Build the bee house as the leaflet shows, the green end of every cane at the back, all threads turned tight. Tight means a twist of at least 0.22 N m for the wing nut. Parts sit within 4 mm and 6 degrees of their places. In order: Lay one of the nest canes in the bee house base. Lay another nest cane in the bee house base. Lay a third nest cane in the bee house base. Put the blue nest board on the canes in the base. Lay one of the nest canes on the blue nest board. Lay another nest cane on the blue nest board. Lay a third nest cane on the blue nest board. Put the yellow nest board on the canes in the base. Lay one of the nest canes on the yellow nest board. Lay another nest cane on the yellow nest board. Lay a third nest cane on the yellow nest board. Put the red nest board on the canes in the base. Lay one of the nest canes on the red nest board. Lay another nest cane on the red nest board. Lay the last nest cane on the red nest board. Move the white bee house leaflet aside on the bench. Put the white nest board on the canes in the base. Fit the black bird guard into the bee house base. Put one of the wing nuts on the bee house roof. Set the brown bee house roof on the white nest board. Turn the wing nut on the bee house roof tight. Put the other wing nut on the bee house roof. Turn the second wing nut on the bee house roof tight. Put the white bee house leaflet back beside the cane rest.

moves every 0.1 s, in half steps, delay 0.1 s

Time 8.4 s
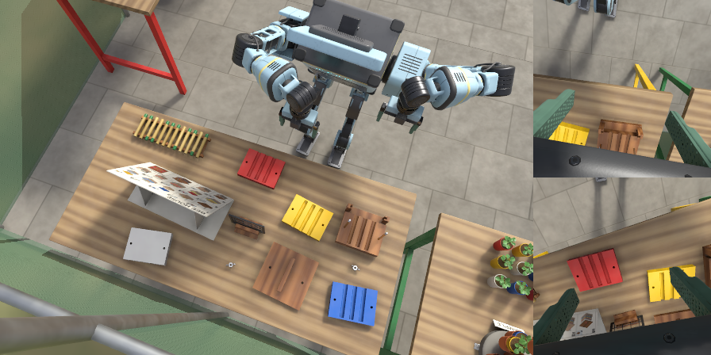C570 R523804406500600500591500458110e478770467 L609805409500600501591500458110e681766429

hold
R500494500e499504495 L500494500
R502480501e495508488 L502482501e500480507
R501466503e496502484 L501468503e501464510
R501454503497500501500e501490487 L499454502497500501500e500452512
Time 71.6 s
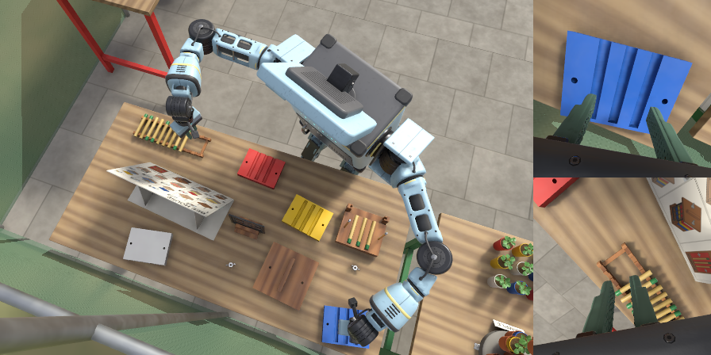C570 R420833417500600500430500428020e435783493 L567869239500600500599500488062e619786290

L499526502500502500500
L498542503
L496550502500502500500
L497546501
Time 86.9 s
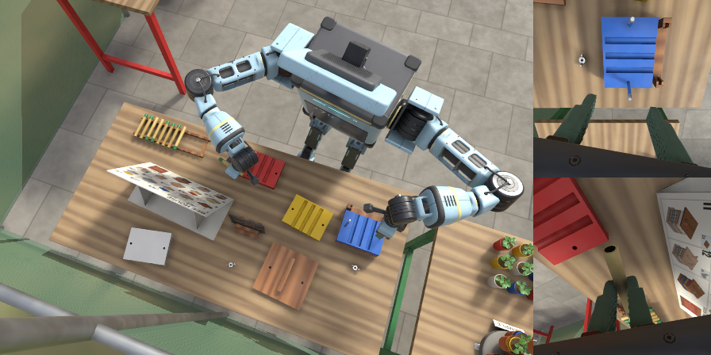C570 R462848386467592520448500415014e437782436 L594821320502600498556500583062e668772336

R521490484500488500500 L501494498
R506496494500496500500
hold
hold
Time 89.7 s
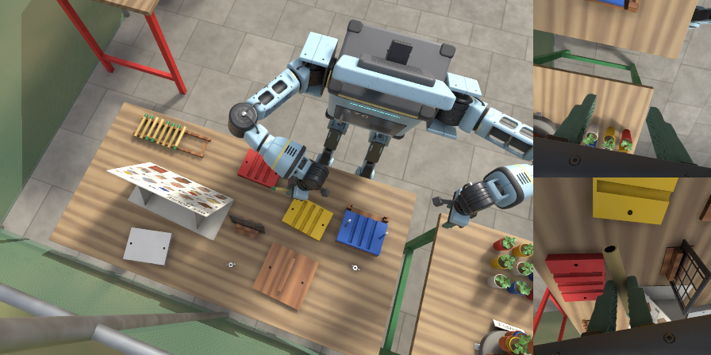C570 R516844361461592505488500401014e474781404 L648818328504600499537500593062e716772362

R588476458500452500500 L512486491
R594480457500450500500 L512484491
R595486455501450498500 L513486489
R595488455499450497500 L514486487
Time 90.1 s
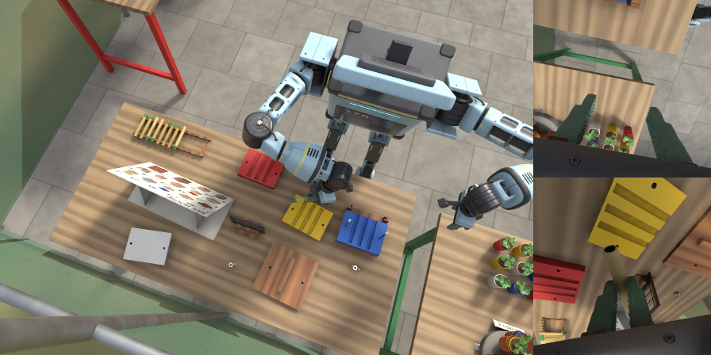C570 R536839352461592491524500403014e487778393 L651815326503600499537500593062e716772362

R595490455499450497500e561486466 L514486487
R597494456502448497500 L514486487501498503500
R597496456502448497500 L514486487
R597500459502448497500 L514486487501498503500
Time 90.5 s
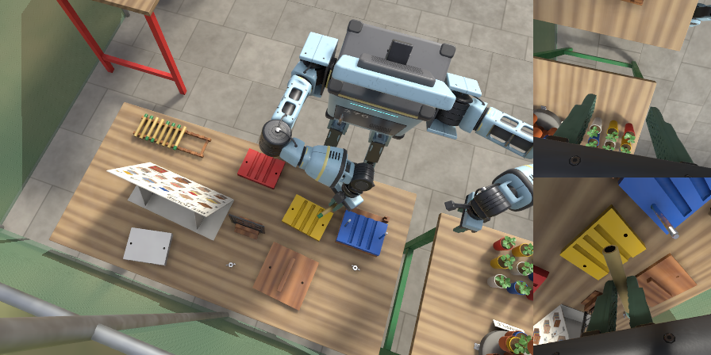C570 R557837342469593478560501420014e501776385 L654812323502600499536500593062e717772363

R597500459502448497500 L514486487
R597504459502448497500 L514486487500498500500
R594510461502450497500 L514488487501496503500
R575534469501462498500 L510490490
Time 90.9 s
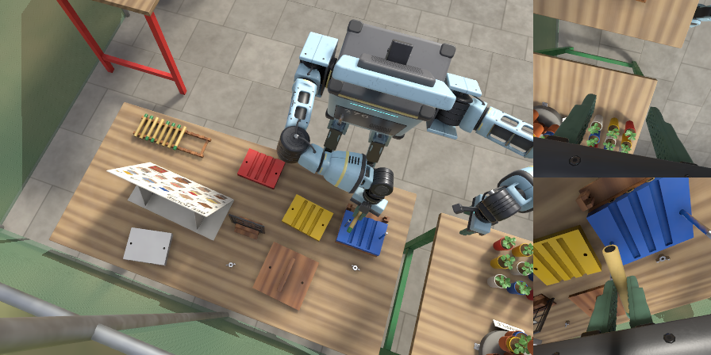C570 R579838333482594470586500449014e516777379 L657809320501600500535500594062e718772364

R549560480501474498500 L507494492
R522576490500486500500 L502496497
R505576496 L501498498
R500558500
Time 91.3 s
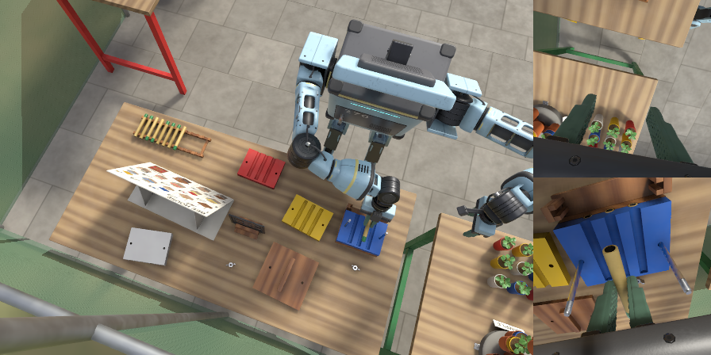C570 R588851329487594468593501464014e525785377 L658808319500600500534500594062e718772364

R499538502
R500518500
hold
hold
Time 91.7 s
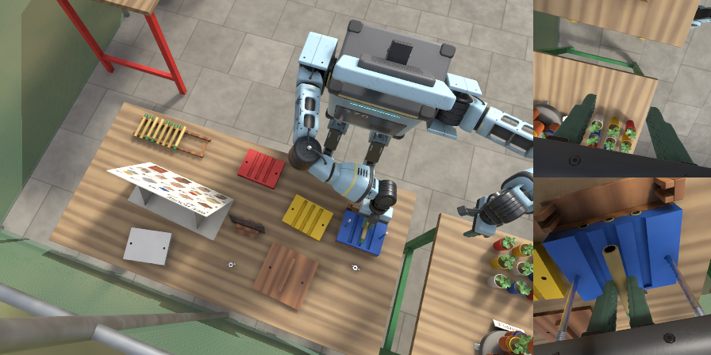C570 R588858329487594468593500464014e526790377 L658808319500600500534500594062e718772364

R499500502
hold
R500506500
R500516500
R499528502
R499540502
R500542500
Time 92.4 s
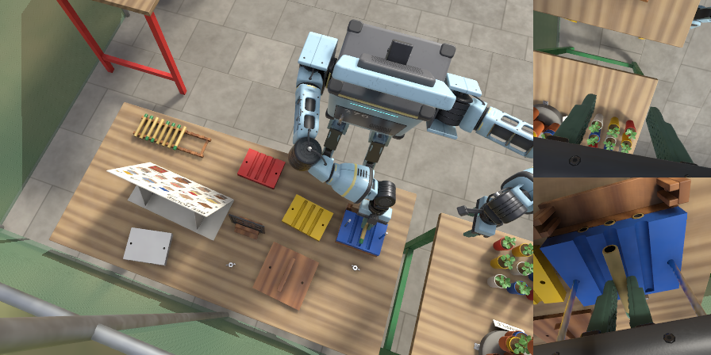C570 R588862329487594468593500464014e526792377 L658808319500600500534500594062e718772364

R500532500
R500518500
R500508500
R500502500
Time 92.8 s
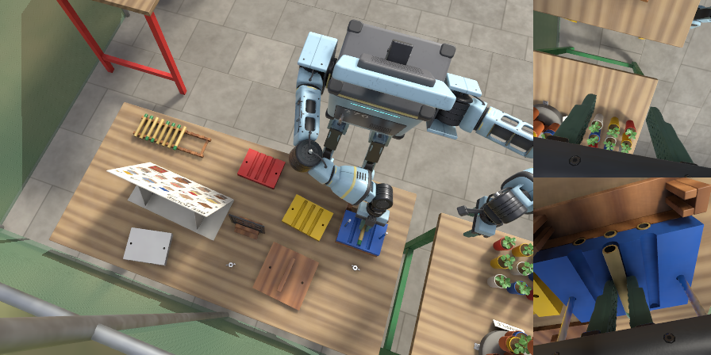C570 R588869329487594468593500464014e527796377 L658808319500600500534500594062e718772364

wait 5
R498502499
hold
hold
R498502499500500500510
R498502499500500500506
hold
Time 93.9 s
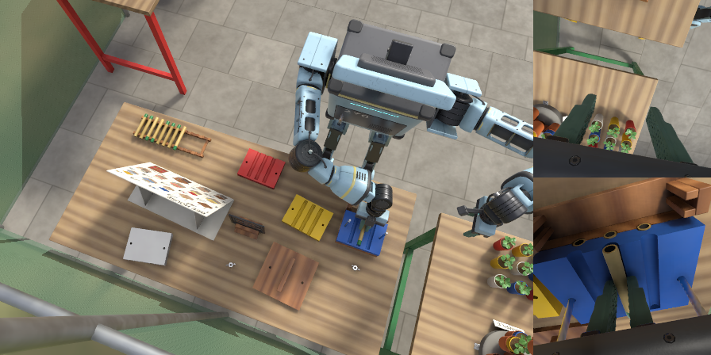C570 R588869329488594468593500464021e527796377 L658808319500600500534500594062e718772364

R500502500
R500494500
R500480500
R500462500
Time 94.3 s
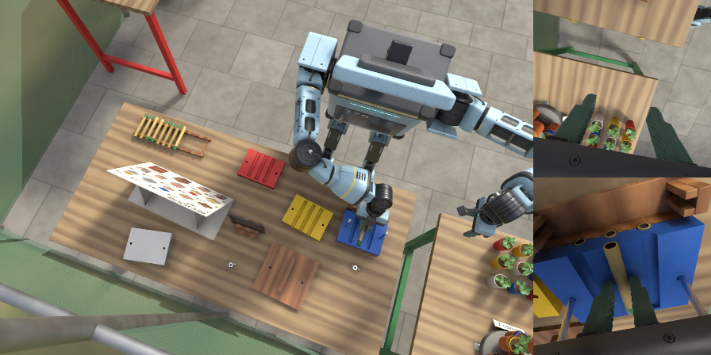C570 R588868329488594468593500464020e527795377 L658808319500600500534500594062e718772364

R500450500
R500440500
R500432500
R500424500
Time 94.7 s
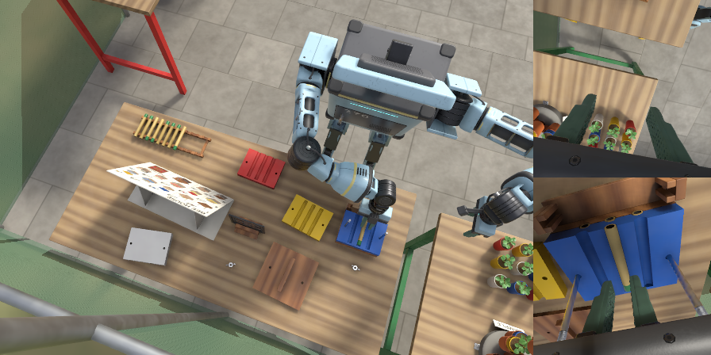C570 R588856329488594468593500464020e525789377 L658808319500600500534500594062e718772364

R500418500
R480428511500512500500 L492498502
R442450529500532500500 L479492509
R413472543500548500500 L467488513
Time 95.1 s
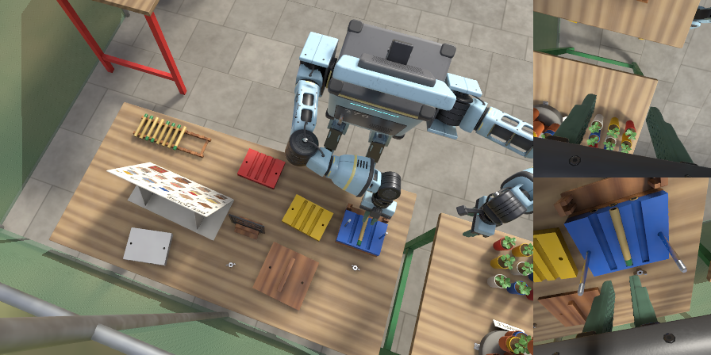C570 R582839332484594469589500454020e519778379 L656807320500600500534500594062e717771364

R402484550500554500500 L462486515
R401490552502556501500 L463486513e482480487
R401492552502556501500 L464486514e481474489
R403494553500556500500 L464486514e479476488
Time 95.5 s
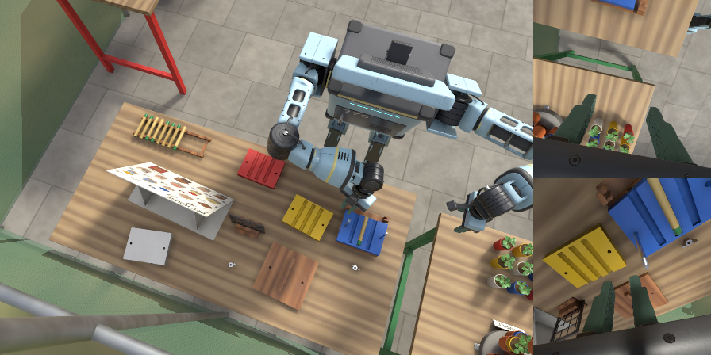C570 R563836342474594477567500425020e508776382 L649805322500600500534500594062e714768361

R403496553500556500500 L463486513e478482485
R402498554502556501500 L464488514
R403496553502556501500 L464484514
R405498554500556500500e435476553 L464488514
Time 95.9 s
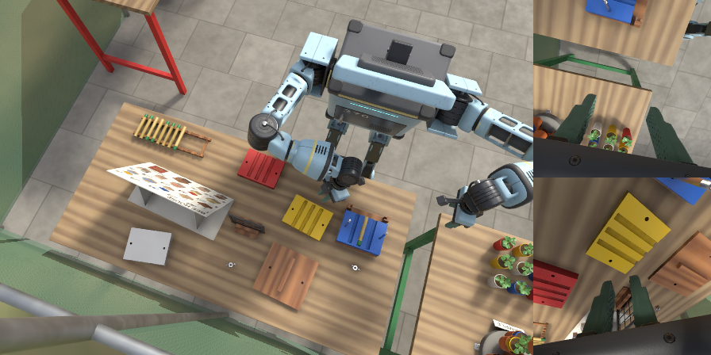C570 R541835353467594489530500405020e492775390 L641801325500600500534500594062e710764358

R405496554500556500500e438470559 L464488514
R407494553500556500500e435488564 L465486512
R407498553502556501500e436502567 L465486512
R408502556502558501500e442506568 L468490512
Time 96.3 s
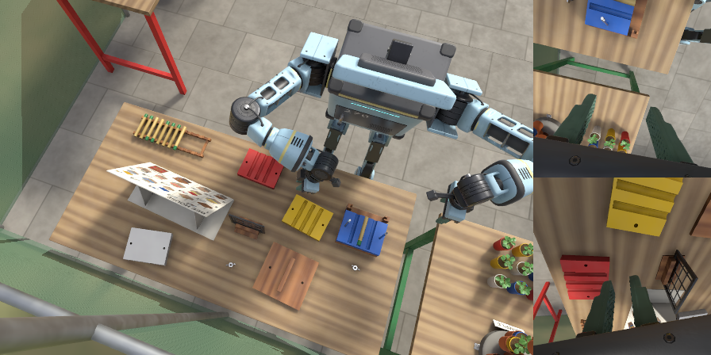C570 R521834365466594504487499401020e477772403 L633799328500600500534500594062e705760356

R409498554500560500500 L471488511
R409498554500560500500 L471488511
R411500555500562500500 L473488510
R412502553500564500500 L474490508
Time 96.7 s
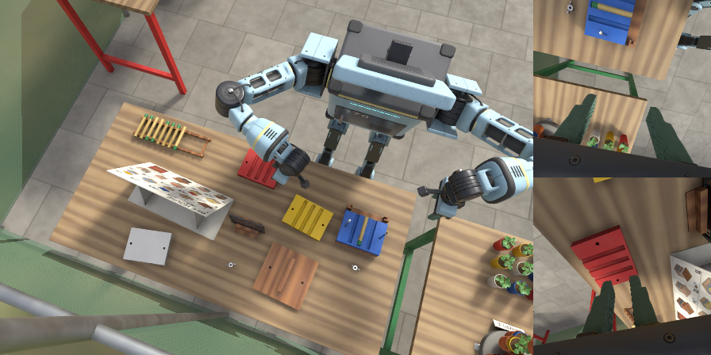C570 R500834377472594519444500417020e464774420 L626796331500600500534500594062e700757353

R412502553500566500500 L476492509
R414504554500566500500e472510590 L479494509
R414506554500568500500 L482494508
R415506552498570499500 L483494506
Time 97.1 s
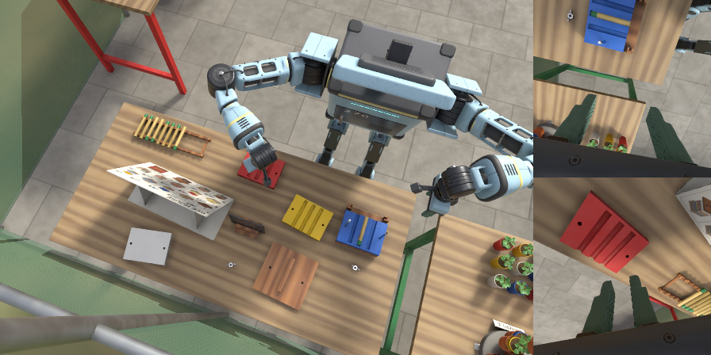C570 R480835389485594529410500456020e456777440 L621794333500600499534500594062e696754352

R415508552498572499500 L485496505
R419508548499572502500 L489494503
R426508545499568502500 L494496503
R442508536499556502500 L497500501
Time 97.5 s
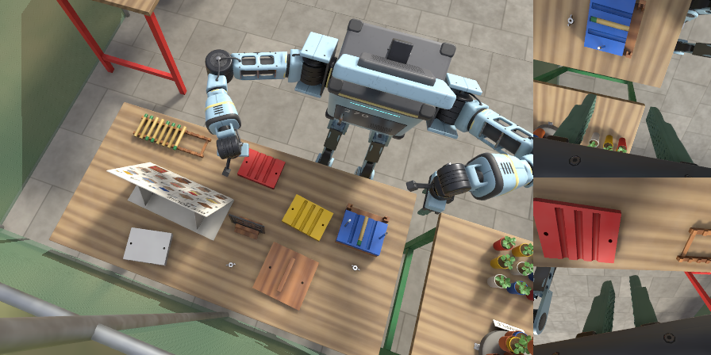C570 R462837400503595532400500510020e453781458 L619793334500600500534500594062e693752351

R460506525499540502500 L498500499
R477504512499522502500 L500500500
R491500504500508500500 L500500500
R500500500500502500500
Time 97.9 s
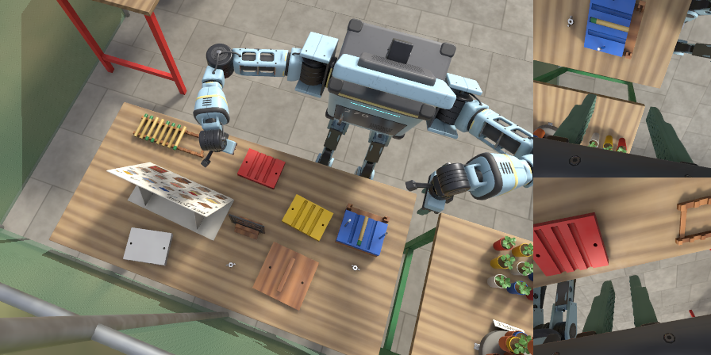C570 R454838405511595529407500536020e453784466 L618793334500600500534500594062e693752351

hold
R500500500
hold
Re499488502
Le497498501
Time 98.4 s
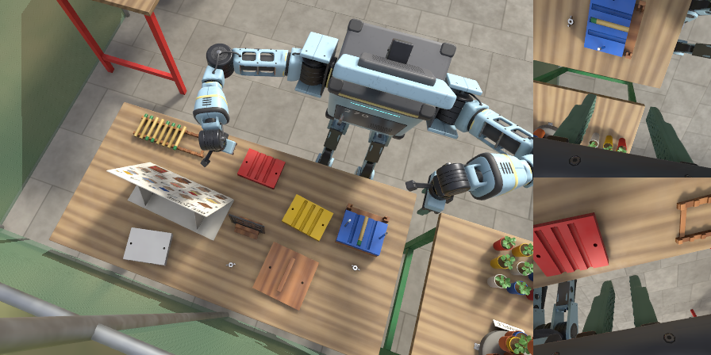C570 R454838405511595529407500536020e453783466 L618793334500600500534500594062e692752351

Re499482497
hold
Re501482498
Re501478498
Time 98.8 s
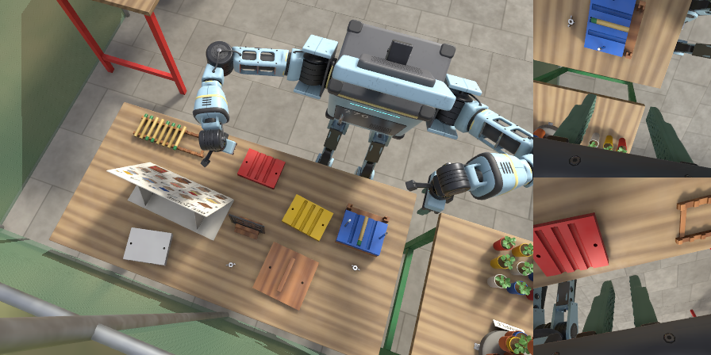C570 R454838405511595529407500536020e453780466 L618793334500600499534500594062e692752351

Re502474497 Le499498502
Re505478496
Re504480498
R501498498e505472496 L500496500500500500500e500492504
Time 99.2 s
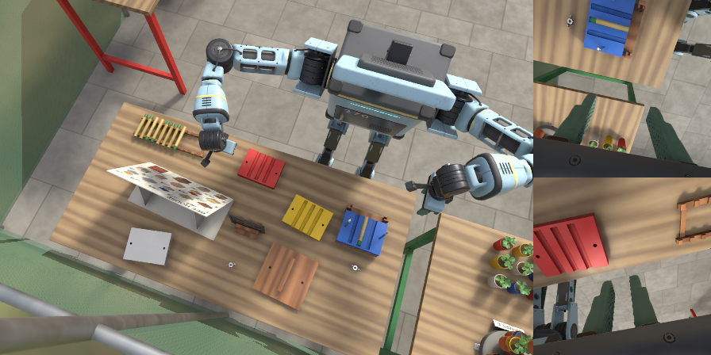C570 R454838405511595529407500536020e454776466 L618794334500600500534500594062e692752351

Re503478495 Le498506496
hold
hold
hold
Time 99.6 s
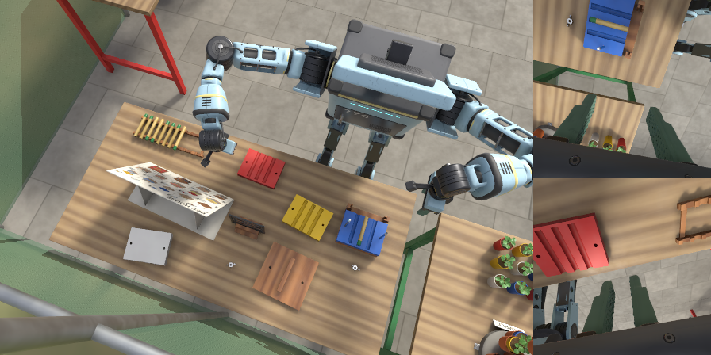C570 R454838405511595529407500536020e455771465 L618793334500600500534500594062e692751351

hold
hold
R492502507500510500500
R479504513499522502500e496528523 L501500498502502501500
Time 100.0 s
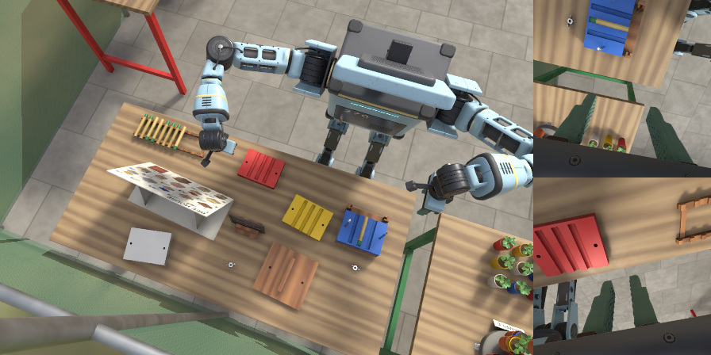C570 R453838406512595529408500539020e454772466 L618793334500600500534500594062e692752351

R461506524499540502500e493546535 L503500499
R446512534497556501500e498552543 L503502499
R437516538496568502500e504550549 L505502499
R433518540498576503500e506544545 L512504495
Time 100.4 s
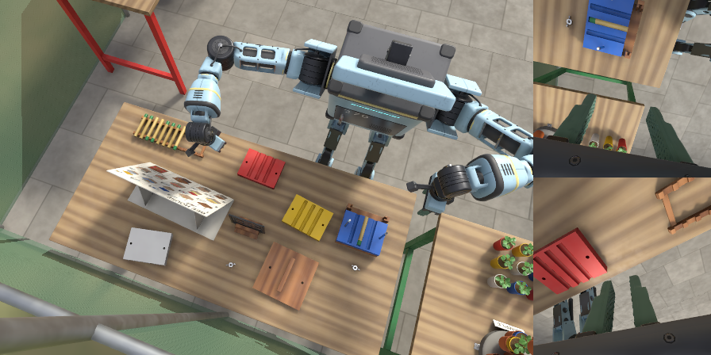C570 R442840412521596520430500572020e454783475 L619794333500600501535499594062e693753351

R436518539500580504500e508532539 L517504494
R439520539501580503500e510524535 L520506493
R441522535501580503500e509522533 L524510491
R443526534500578504500e509522533 L527514490
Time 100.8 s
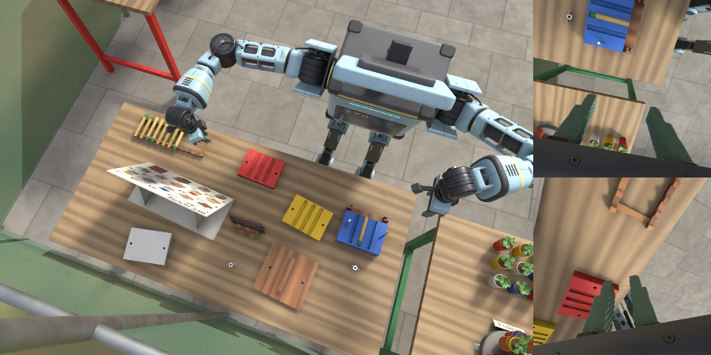C570 R430844420527596507477500597020e456788481 L623794332500600501535499594062e696754352

R446526534500578504500e509520533 L529512489
R449528533501580505500e510516531 L533512487
R452530532502580504500e509516528 L538516485
R455528530501578503500 L544516484
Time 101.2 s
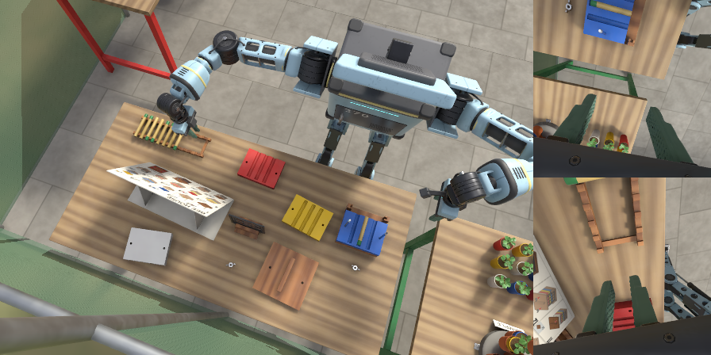C570 R418850427523597491538500593020e458792488 L630797329500600501535499594062e701757354

R460530530502578504500 L547518483
R462530526502580504500 L548516481
R464534530503580502500 L551520479498500499500
R464534530503580502500 L553520480
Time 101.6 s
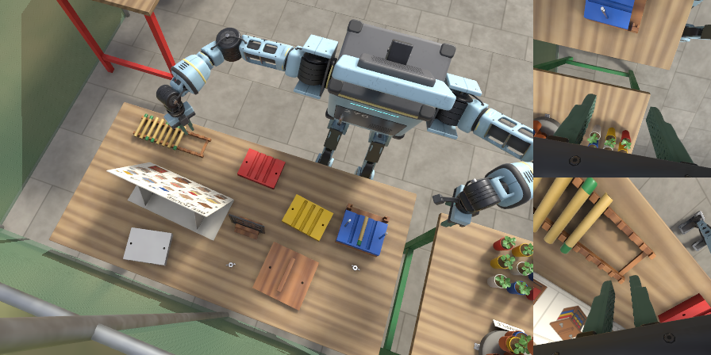C570 R409857434513597481584499554020e460795493 L640801325500600501535499594062e708763357

R464534530503580502500e511512518 L552520481
R464532530503578502500e506514510 L550518480
R468530528503572502500e503510506 L546518480
R472526525502564501500 L541516484
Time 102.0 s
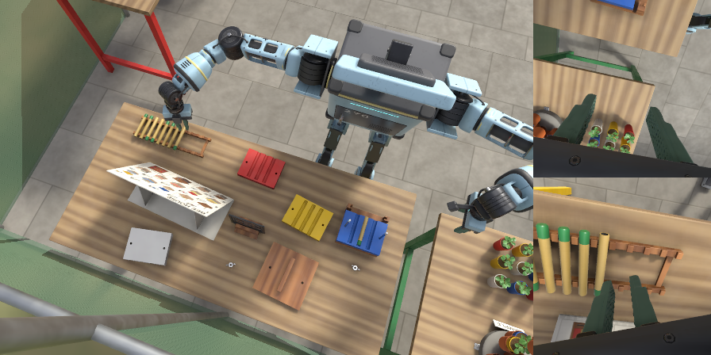C570 R401864440500598480600500497020e462797497 L652806321500600500535500594062e714768361

R479522520503548499500 L532514488
R486514513503530499500 L520506493
R494506503500514500500 L507502495
hold
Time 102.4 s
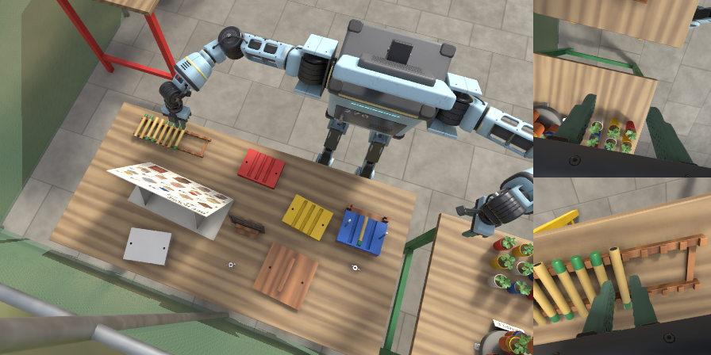C570 R397868444494598482594500466020e462797497 L658808319500600500535500594062e718772364

L500500500
hold
R500500500
R496510495
R492522491500502500500
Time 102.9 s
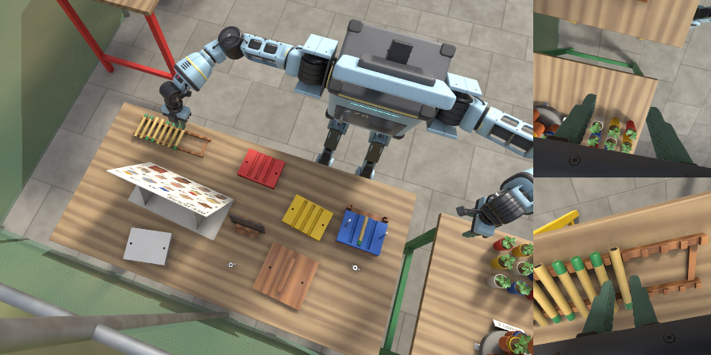C570 R397868444494598482594499466020e462797497 L658808319500600500535500594062e718772364

R490536485e480476466
R489546482
R493544489
R496532495
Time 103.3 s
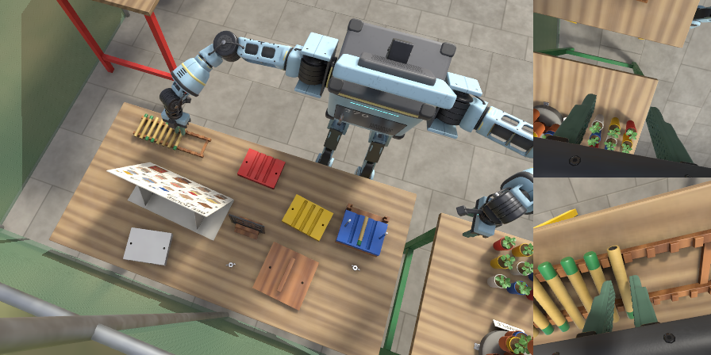C570 R395878440494598482594499465020e458792488 L658808319500600500535500594062e718771364

R498516499
hold
hold
hold
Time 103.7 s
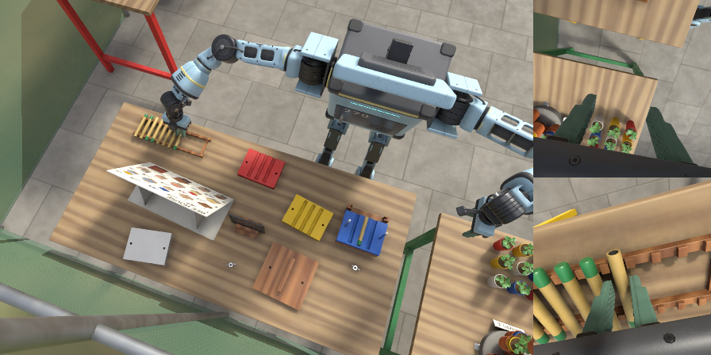C570 R394880440494598482594499465020e457792486 L658808319500600500535500594062e718771364

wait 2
R502500501500502500480
hold
R500500500
hold
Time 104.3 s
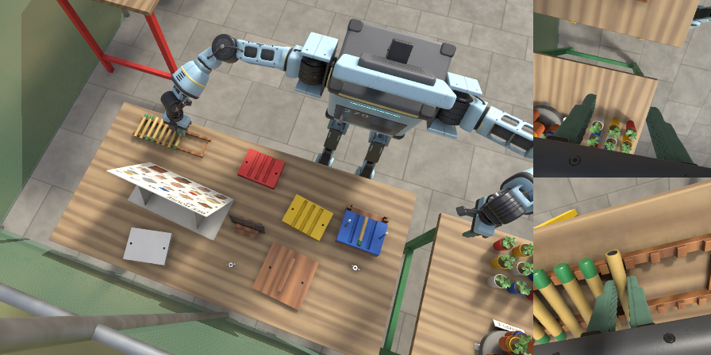C570 R395880440494598482593499464014e457792487 L658808319500600500535500594062e718771364

R500496500
R500484500
R506470497500494500500
R530458485500474500500e510500531
R555454472500454500500e513498537
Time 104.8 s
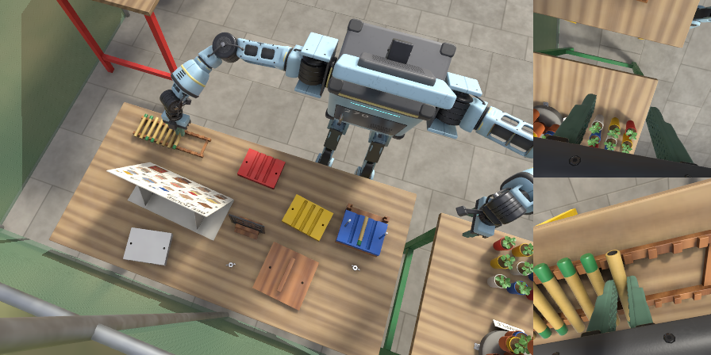C570 R395876440494598482594499466014e458793489 L658808319500600500535500594062e718771364

R577460461500434500500
R593470454503422499500
R598474450501416498500
R599476453501416498500
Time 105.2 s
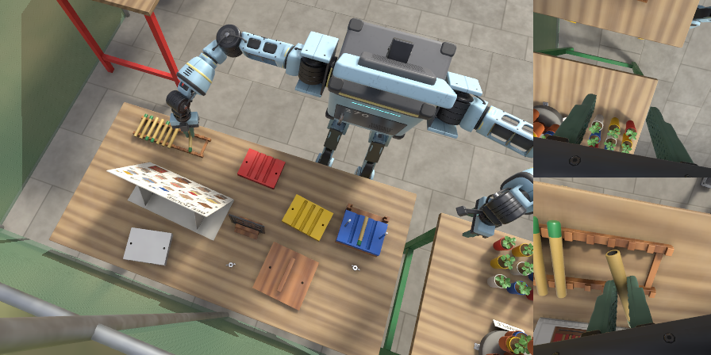C570 R411868432502598482599500512014e461792496 L658808319500600500535500594062e718771364

R599478453501416498500
R599480453500416500500e497502489
R600480451498418499500e492502482
R597478452499418497500e486496471
